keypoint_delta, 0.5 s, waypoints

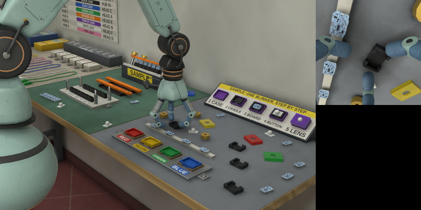R 43 516 1166, -1 100 0, 85 0 52, 49, tips 0 -32 133, 28 16 133, -28 16 133. Base. Camera 1327, 0 36 93, 100 0 0

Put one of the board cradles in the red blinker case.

R500505500507501504493501496t500506499i496498499m504498499
